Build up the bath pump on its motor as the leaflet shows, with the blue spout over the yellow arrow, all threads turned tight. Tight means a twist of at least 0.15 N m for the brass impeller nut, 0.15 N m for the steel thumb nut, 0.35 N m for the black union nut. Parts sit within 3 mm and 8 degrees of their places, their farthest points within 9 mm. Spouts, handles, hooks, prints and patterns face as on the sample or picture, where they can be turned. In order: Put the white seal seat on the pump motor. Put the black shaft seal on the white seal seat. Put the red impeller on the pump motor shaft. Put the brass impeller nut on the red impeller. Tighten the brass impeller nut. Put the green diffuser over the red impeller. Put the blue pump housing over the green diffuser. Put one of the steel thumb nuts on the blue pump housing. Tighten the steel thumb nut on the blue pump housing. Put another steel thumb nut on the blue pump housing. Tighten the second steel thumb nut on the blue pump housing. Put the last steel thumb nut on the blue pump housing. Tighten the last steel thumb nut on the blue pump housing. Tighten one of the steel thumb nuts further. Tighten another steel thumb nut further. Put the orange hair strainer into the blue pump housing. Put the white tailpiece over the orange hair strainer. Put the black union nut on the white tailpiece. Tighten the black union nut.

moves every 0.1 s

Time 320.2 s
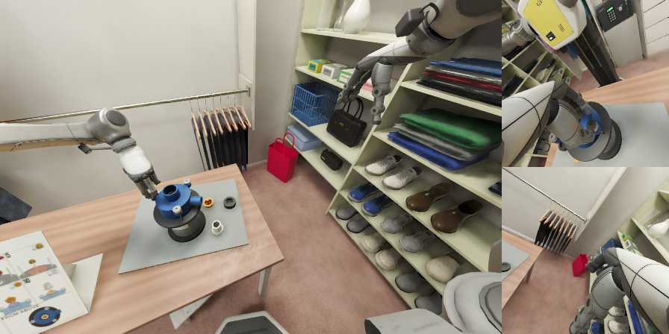C543 R567541350500600500486500599104t509490633i525612635m507613635r489613631e640534296 L414611341500600500427500568029t515472634i526427635m506427635r489456572e369532288

hold
hold
L500505498
L500510498
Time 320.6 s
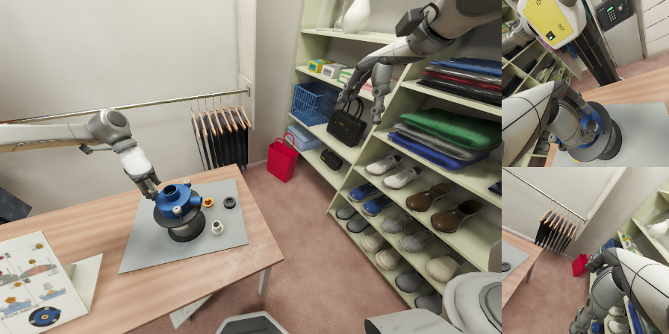C543 R567541350500600500486500599104t509490633i525612635m507613635r489613631e640534296 L414612341500600500427500568029t515472634i526427635m506427635r489456572e369532288

L500513498
L500511499e503504505
L500507499
hold
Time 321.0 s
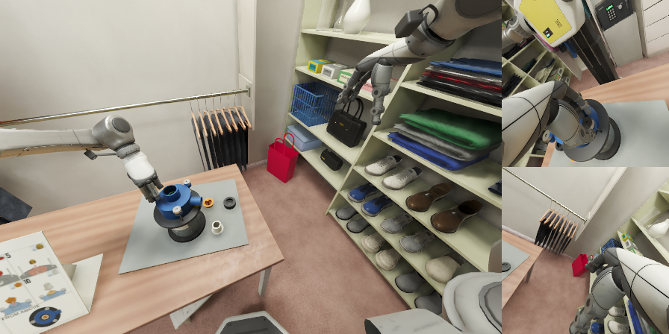C543 R567542350500600500486500599104t509490633i525612635m507613635r489613631e640534296 L415616341500600500427500568029t515472634i526427635m506427635r489456572e369534289

hold
hold
L499499498500501500500t500499500i500502500
L498499498500503500500t501495500i500505500m500504500
L499499498500506500500i500505500m500508500
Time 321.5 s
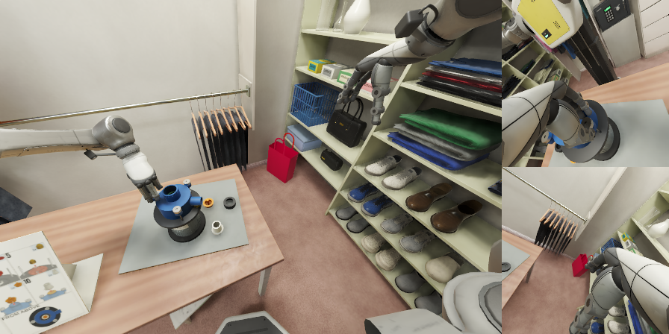C543 R567542350500600500486500599104t509490633i525612635m507613635r489613631e640534296 L414616341500600500429500570024t515470634i526430636m506429635r489456572e369534289

L500499499500510500500t501496500i500505500m500504500
L500500499501518500500t500501500i500505500m500504500
L500500500501526500500t501492498i499504499m500503499r500500499
L501499500500530500500t502475491i498511496m500511495r500500497
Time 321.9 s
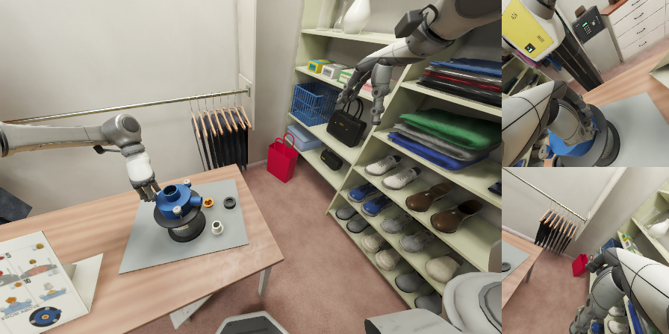C543 R567542350500600500486500599104t509490633i525612635m507613635r489613631e640534296 L414616341501600501451500587017t516467634i525436635m506433635r489456571e372534293

L501499500499530501500t505460482i497517492m499517491
L501499499500525501500t505458479i497518491m499519490r500500497
L502498499500519500500t505459479i497518491m499520490r500500497
L503498498500513500500t504461480i498516493m501521490r500500497
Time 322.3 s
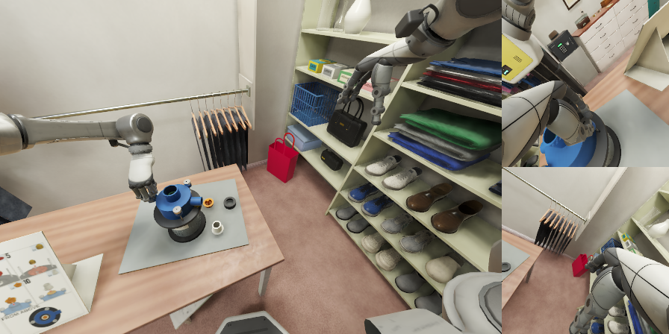C543 R568542350500600500486500599104t509490633i525612635m507613635r489613631e641534296 L414617341501600500480500598011t516463633i524439633m503433634r489456567e378534298

L503498498500510500500t504461480r500500497
Lt504462480r500500497
Lt503463482i497511496r500499497
L504498498500502500500t502468485i498505498m495518491r500499497
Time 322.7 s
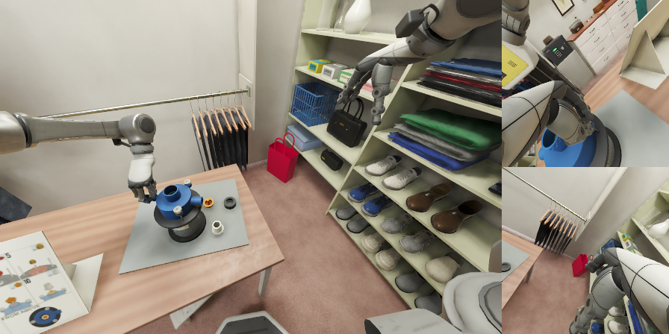C543 R568542350500600500486500599104t509490633i525612635m507613635r489613631e641534296 L414617342500600500486500599009t516463633i525443632m511432635r489456563e379534299

Lt502472488i498502499m495516493r500499497
L505498498500502500500t501477491i499501499m495514494
L505498498500505500500t501479492i499500500m497516493r499499498
L505498499500508500500t501480493
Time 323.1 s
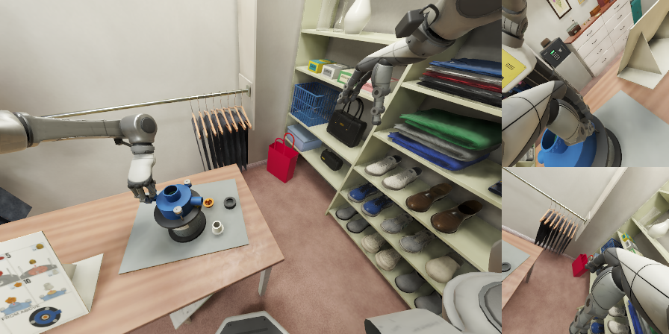C543 R568542350500600500486500599104t509490633i525612635m507613635r489613631e641534296 L413617341500600500491500600011t516463633i524441633m506432635r489454561e379533299

L505498499500507500500t501476491i499503499m499517492r500499499
L505498499501506500500t502473489i499506498m500518491r500499500e507497506
L505498499501508500500t502471487i499507497m500519490
L505498498500511500500t502471487m499520490
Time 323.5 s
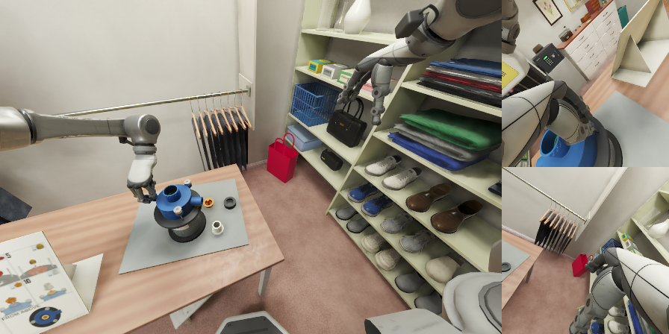C543 R568542350500600500486500599104t509490633i525612635m507613635r489613631e641534296 L413617342500600500501500600009t517462633i524441633m508432635r489453560e381532300

L505498498500511500500t501472487
L505498498500509500500t501472488i499505498
Lt501472487m500521489
Lt501471486m500523488
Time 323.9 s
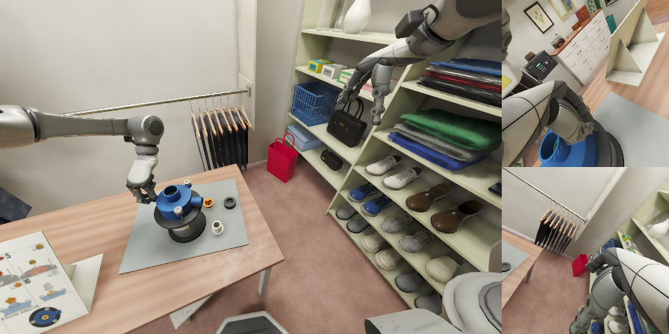C543 R568542350500600500486500599104t509490633i525612635m507613635r489613631e641534295 L413617342500600500511500599007t517460632i524444632m507431635r489453560e382531301

L505498498t501472487
Lt500474488i500502500
Lt500480492i500501500m501518492
Lt500493498m501506498
Lt500501500i500499500m501500500
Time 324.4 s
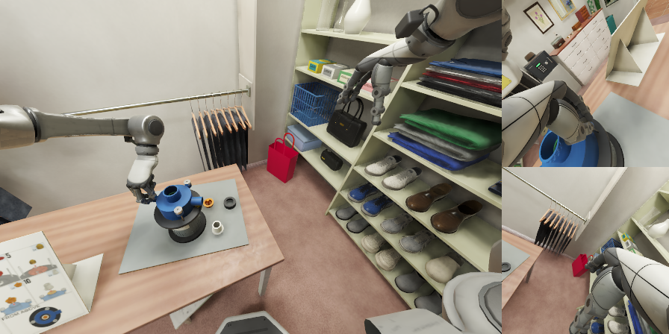C543 R568542350500600500486500599104t509490633i525612635m507613635r489613631e641534296 L413617342499600500511500599008t517461633i524444632m506430635r489453560e382531301

Lm499500500
Li500499500m500500499
Lt500500499i500498500m500500499
Lt500502500i500496500m500498500
Lt499507500i500489501m501495500r500501503
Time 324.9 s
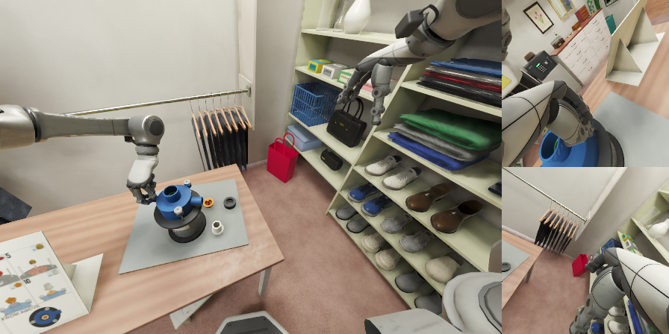C543 R568542350500600500486500599104t509490633i525612635m507613635r489613631e641534296 L414617342500600500511500599013t516464632i524442632m505427635r489453560e382531301

Lt498509501i501484502m501494500r500501506
Lt498508501i501482503m501496500
L502496498t499504501i501483503m501500500r500501506
L500487499t500501501i501496502m500503500r500501505
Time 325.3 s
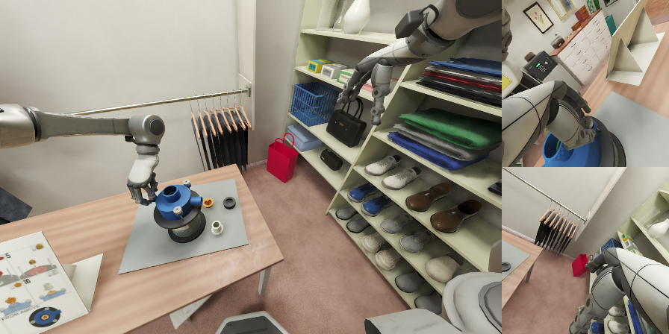C543 R567542350500600500486500599104t509490633i525612635m507613635r489613631e640534296 L414616342500600500511500599034t515472634i525422635m507423635r489455568e381531302

L501476501i500503501m500504500r500502504
L511470507500498500500r500501503
L522470516500495500500
L534481525500491500500
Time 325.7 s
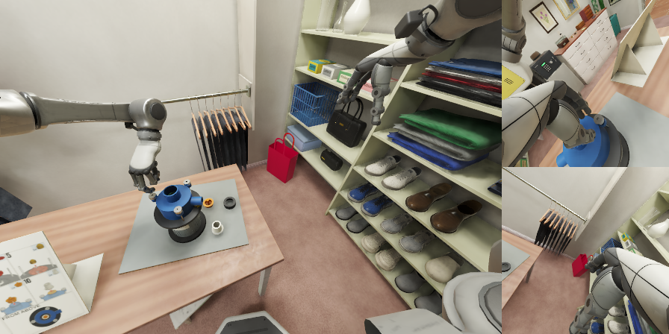C543 R567542350500600500486500599104t509490633i525612635m507613635r489613631e640534296 L420604347500600500507500600029t515472634i525426636m506427635r489456571e385527303

L541492531500487500500
L544499533500485500500
L544501533501485499500
L544502532501484499500e543516525
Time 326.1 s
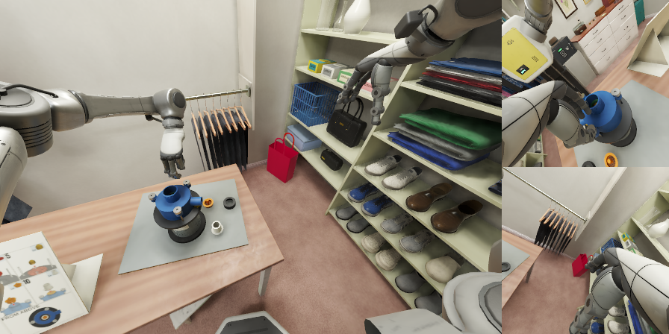C543 R567542350500600500486500599104t509490633i525612635m507613635r489613631e640534296 L438604360500600499486501599029t515472634i525426636m506427635r489456571e399532313

L543505531501484500500e545519523
L539515529501485500500
L533529525501485500500
L522543517501484500500
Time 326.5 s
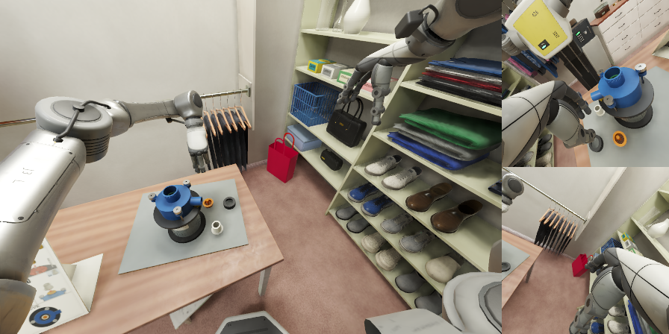C543 R567542350500600500486500599104t509490633i525612635m507613635r489613631e640534296 L453612372500600499465501594029t515472634i525426636m506427635r489456571e415542322

L511551508502485500500
L502555501502486499500
L498556497502488499500
L496555494501492500500
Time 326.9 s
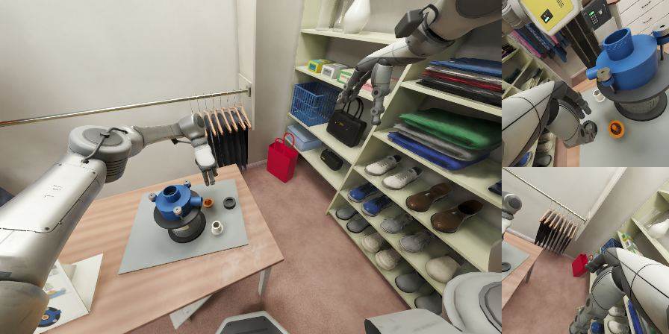C543 R567542350500600500486500599104t509490633i525612635m507613635r489613631e640534296 L455634374500600500448500585029t515472634i525426636m506427635r489456571e418557322

L495552492
L494542492501499500500
L494530492
L496515494
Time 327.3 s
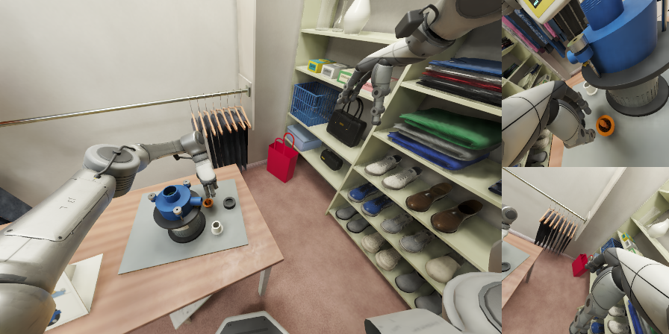C543 R567542350500600500486500599104t509490633i525612635m507613635r489613631e640534295 L453650371500600500446500584029t515472634i525426636m506427635r489456571e418568320

hold
hold
hold
hold
hold
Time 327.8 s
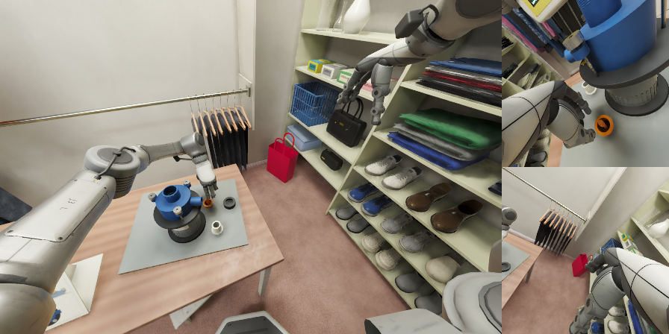C543 R567542350500600500486500599104t509490633i525612635m507613635r489613631e640534296 L453650371500600500446500584029t515472634i525426636m506427635r489456571e418569320

hold
L499499497
hold
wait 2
L496505495t500497500i500504499m500503500
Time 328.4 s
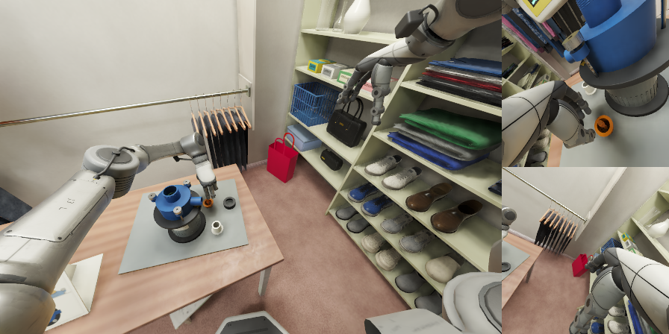C543 R567542350500600500486500599104t509490633i525612635m507613635r489613631e640534296 L453650371500600500446500584029t515472634i525426636m506427635r489456571e418569320

L493511492t500495499m500502499
L492516491t502481495i499511497m500509497r500500497
L494517493t500499500i500501500m500501500r501500500
L496518494t500492498i500503499m500504499r500500499
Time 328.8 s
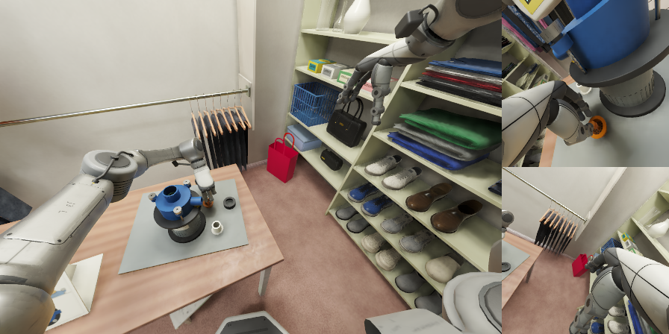C543 R567542350500600500486500599104t509490633i525612635m507613635r489613631e640534296 L451657368500600500446500584010t517460632i525435634m506433633r489456570e416572319

L498515496t498509503i501495502m500497502r500500502
L499508498
L500503498
hold
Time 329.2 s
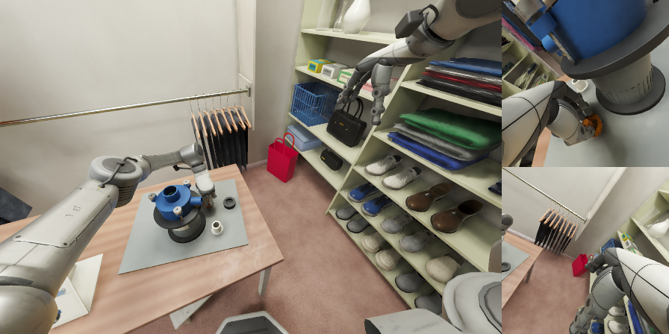C543 R567542350500600500486500599104t509490633i525612635m507613635r489613631e640534296 L450661368500600500447500585022t515468634i526430636m506430635r489456572e417575318

Lt500501500
Lt501497500i500503500m500501500
Lt501493500i500506500m500505500
Lt501494500i500506500
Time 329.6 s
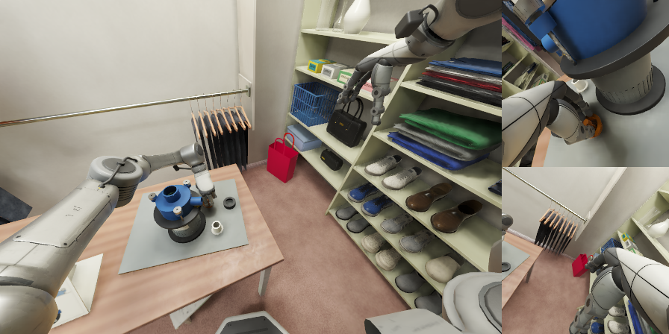C543 R567542350500600500486500599104t509490633i525612635m507613635r489613631e640534296 L450661368500600500447500584015t516465635i526434636m506433635r489456572e417575318

Lt501494500i500506500m500505500
Lt501495500i500506500m500505500
Lt501495500i500507500m500505500
Lt500499500i500507500m500502500
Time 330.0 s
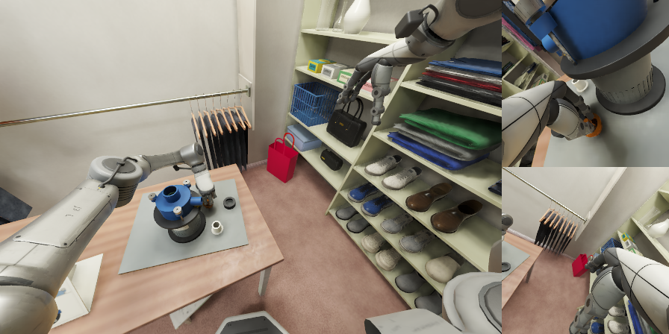C543 R567542350500600500486500599104t509490633i525612635m507613635r489613631e640534296 L450661368500600500447500584006t517461635i526440636m507437636r489456572e417575319

Lt500495499i499503499m500502499
Lt501487495i498505497m500506497r500500497
Lt502482493i498505496m500507496
Lt502484494r500500497
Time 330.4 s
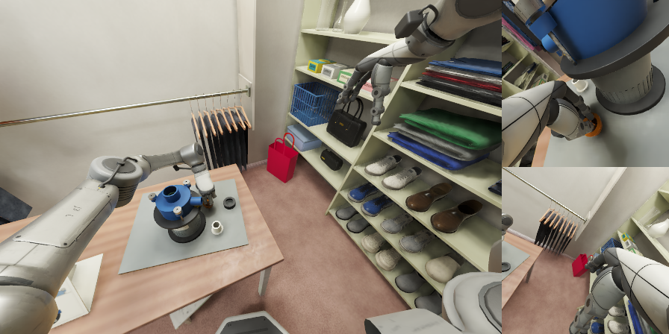C543 R567542350500600500486500599104t509490633i525612635m507613635r489613631e640534296 L450661368500600500446500584003t517458634i525441635m507437635r489456569e417575318

Lt501485495i499507497m500509496r500500497
Lt501486495r500500497
Lt501486495r500500497
Lt501486495i498507498r500499497
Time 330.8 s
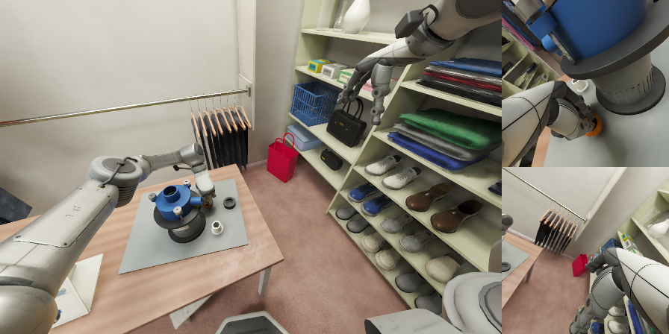C543 R567542350500600500486500599104t509490633i525612635m507613635r489613631e640534296 L450661368500600500446500584002t517458634i526442635m507437635r489456566e417575318

L499497499t501486495r500499497
L500487499t501486495m499510496r500499497
L501475501t501486495r500499497
L505463506t501486495
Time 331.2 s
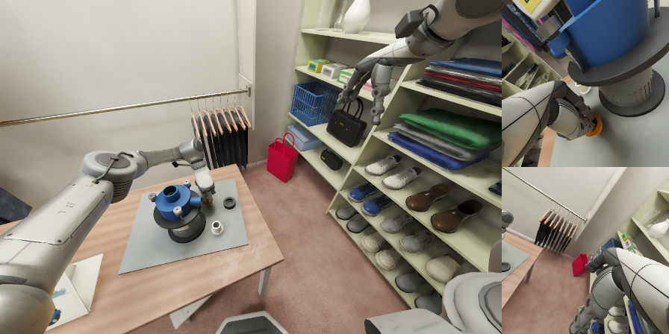C543 R567542350500600500486500599104t509490633i525612635m507613635r489613631e640534296 L451655369500600501446499584002t517458634i526442635m507437636r489455562e416572319

L509455511t501485495r500499498
L508449510t501485495
L505447506499501500500t501485495r500499499
L502446502500504500500t501483494m499510495e502467506
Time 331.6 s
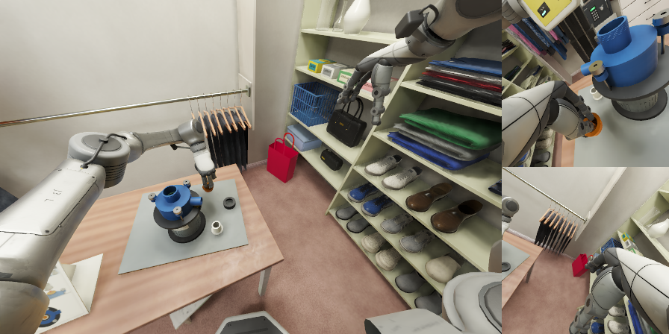C543 R567542350500600500486500599104t509490633i525612635m507613635r489613631e640534296 L454634373500600500447500585002t517458634i526442635m507438636r489454560e416560321

L500445500500508500500t501481493i498508497m499511495
L500444499500511500500t502479492i498509497m499512494
L500445499499512500500t502479492
L497447495499512500500t501480492
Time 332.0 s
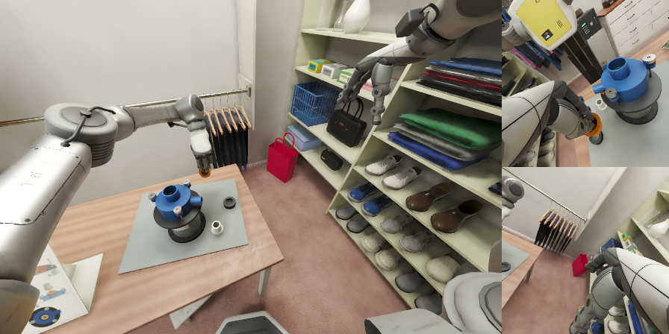C543 R567542350500600500486500599104t509490633i525612635m507613635r489613631e640534296 L454611373500600501461499592001t517457634i526443635m507438635r489453560e416545322

L492451489499512500500t501480492m499513494
L483461476500512500500t501480492
L475475464500512500500t501480492
L469487457499513500500t501480492
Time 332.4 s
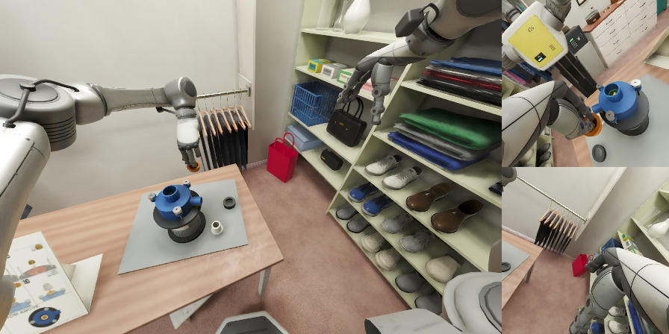C543 R567542350500600500486500599104t509490633i525612635m507613635r489613631e640534296 L447597363500600501478499598000t517457634i526443635m506438635r489453560e407532317

L467496455499513500500t501480492e463481478
L468500456499512500500t501480492
L471501458499510500500t501480492
L477505467499507500500t501480492i498507497
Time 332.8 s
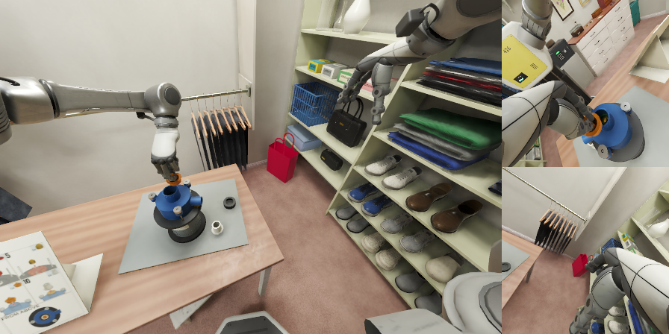C543 R567542350500600500486500599104t509490633i525612635m507613635r489613631e640534296 L435597346500600501494499600000t517457634i526443635m506438635r489453560e391524307

L483507477t500480492
L491506489499501500500t500480492
L497503496t499487495i499504498m501510495
Lt499487495
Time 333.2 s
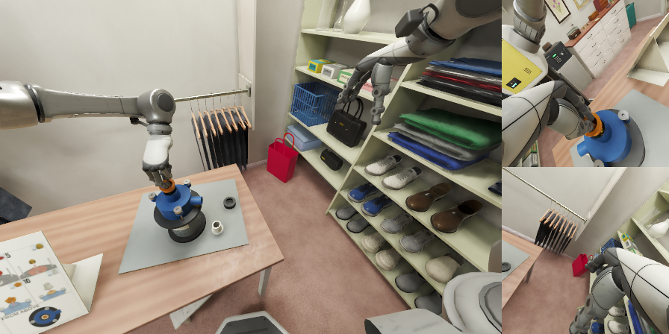C543 R567542350500600500486500599104t509490633i525612635m507613635r489613631e640534296 L432599342500600501496499600001t517458634i526443635m506438635r489453560e387524304

L500500498499500500500t499487495
Lt499486495
L499500498t499486495
L499506499499500499500t499486495i498503499
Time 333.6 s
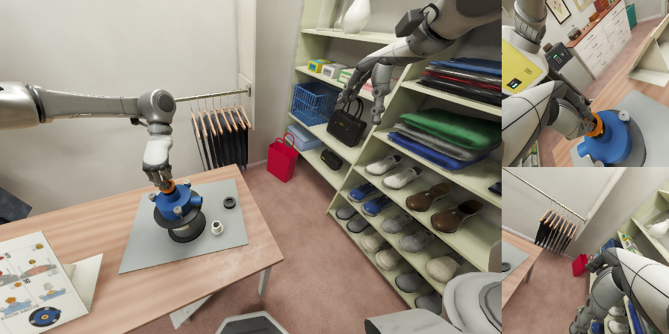C543 R567542350500600500486500599104t509490633i525612635m507613635r489613631e640534296 L432599342500600500496500600002t517458634i526443635m507438635r489453560e387524304

L499513499498500498500t499486495
L500518499498500498500t499486495
L500518499t499486495
L499512498t499486495
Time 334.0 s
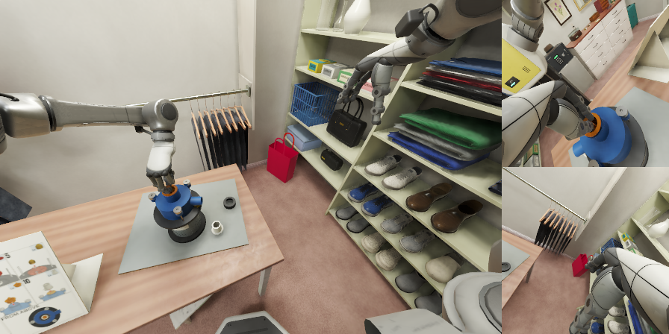C543 R567542350500600500486500599104t509490633i525612635m507613635r489613631e640534296 L432606342502600497496503600002t517458634i525443635m507438635r489453560e387529305

Lt499485495i499505499m499511495
Lt500482493i499505498
Lt500480492i499506497m499512494
L500502498500499500500t500478491m499512494
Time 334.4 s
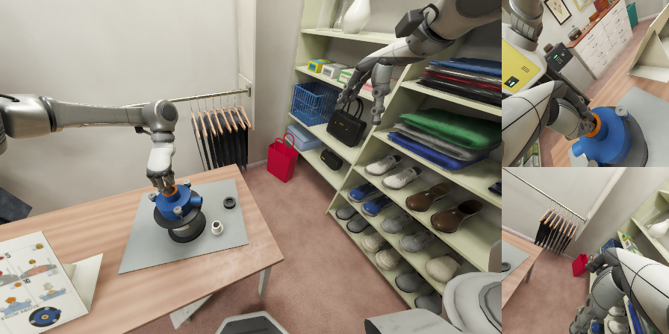C543 R567542350500600500486500599104t509490633i525612635m507613635r489613631e640534296 L432606342502600498496502600001t517458634i526444635m507438635r489453560e387529306

L500502498500492500500t500479492i499505498
L500502498500484500500t500479492
L499502498500480500500t500479492
L499502498500479500500t500479492m499513494
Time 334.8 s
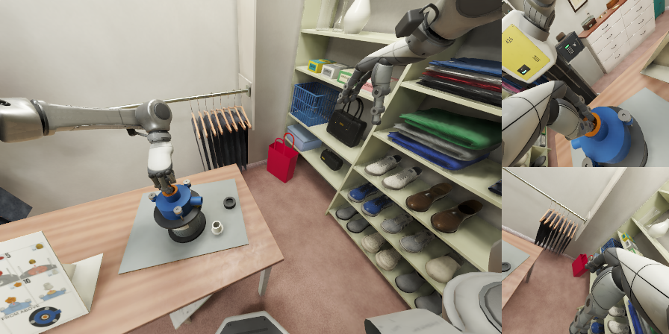C543 R567542350500600500486500599104t509490633i525612635m507613635r489613631e640534296 L432606342502600498474503597001t517458634i526444635m507438635r489453560e384530304

L500502498500479500500t500479492
L500502498500479500500t500480492
L500502498500478499500t500480492e488502490
L499502498500478499500t500480492
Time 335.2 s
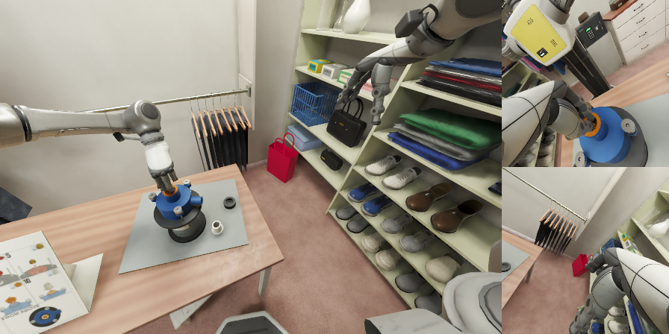C543 R567542350500600500486500599104t509490633i525612635m507613635r489613631e640534296 L432606342503600498447503585000t517458634i526444635m506438635r489453560e379531300

L500502498501479500500t500480492
L500502498501481500500t499480492
L500502499500487499500t499480492
Lt499480492
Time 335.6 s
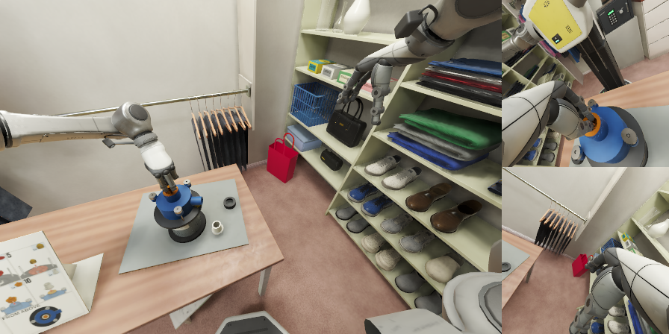C543 R567542350500600500486500599104t509490633i525612635m507613635r489613631e640534296 L432606342503600499430503571000t517458634i526444635m506438635r489453560e375531295

Lt499480492
Lt499480492
Lt499485495i499503499m500510496
Lt500495499i500501500m500503499
Lt500501500i500499500m500499500
hold
Li500499500m500499500
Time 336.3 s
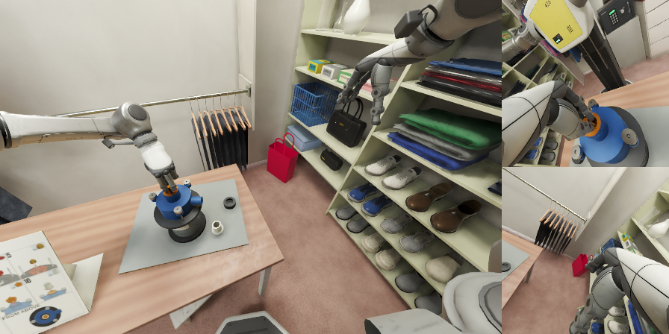C543 R567542351500600500486500599104t509490633i525612635m507613635r489613631e640534296 L432607342504600499430503571004t517460634i526443635m506437635r489453560e374531295

Lt500500499i500498500m500499500
Lt500502499i500496500m500497500
Lt499507500i501489500m500493500r500501503
Lt498512500i500483500m500488500r500503506
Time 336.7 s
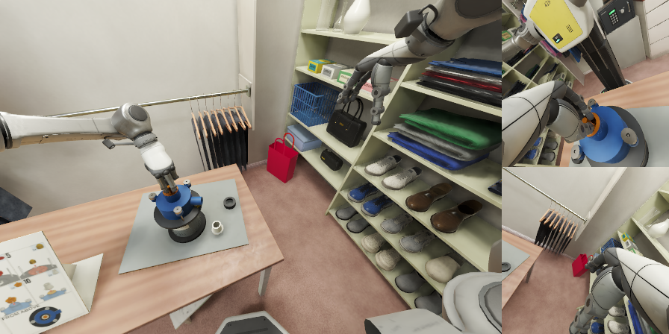C543 R567542350500600500486500599104t509490633i525612635m507613635r489613631e640534296 L432607342504600499430503571009t517462634i526439634m506434635r489453561e374531295

Lt498513500i499483500m500488500r500503507
Lt498515500i499487501m500489500r500502507
Lt498514500i499492501m500492500r500500505
Lt499506500i500496501m500496500
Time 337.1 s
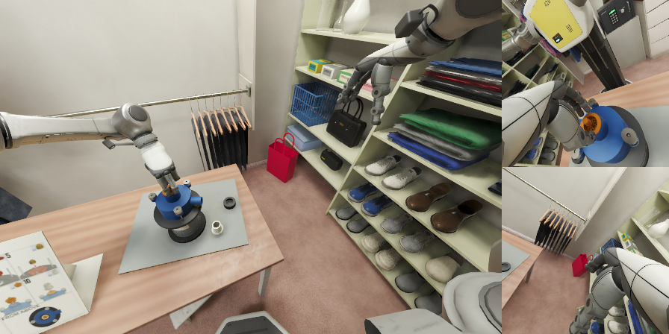C543 R567542350500600500486500599104t509490633i525612635m507613635r489613631e640534296 L432607342503600499430503571042t514478634i526421635m506419635r489457569e374531295

Lm501500500r500500502
L500497498t500498500m500501500
L501488498m500501500
L505478498
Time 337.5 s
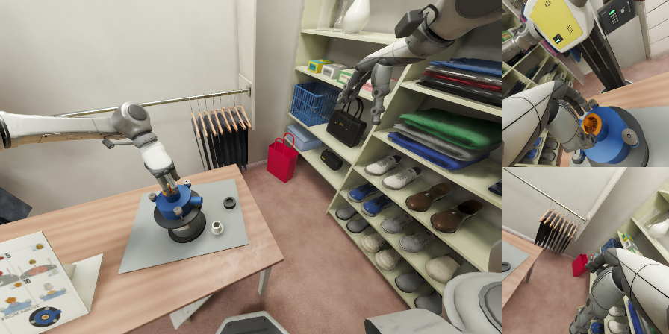C543 R567542350500600500486500599104t509490633i525612635m507613635r489613631e640534296 L432605342504600499430503571044t514480634i526420636m507419635r489457571e374530294

L518477495500504501500
L533482492500510501500
L542490491500515501500
L543496491500517500500e530497526
